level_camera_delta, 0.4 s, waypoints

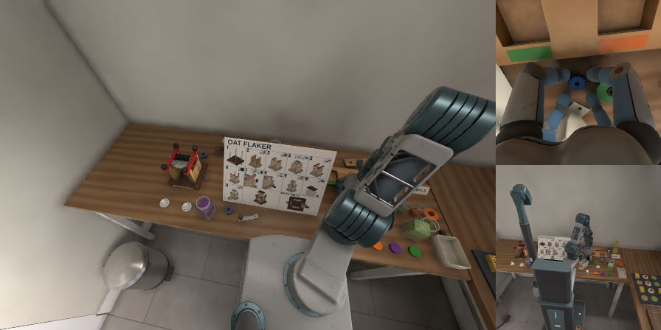R 443 741 344, 0 100 -1, 49 -1 -87, 45, tips 0 -32 157, 32 0 158, 0 32 157, -32 0 158. Base. Head 10 55. Camera 767, 0 82 57, 100 0 0

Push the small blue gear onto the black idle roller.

R500473499500500500499t500500500i499500500m500499500r501500500 B500500500
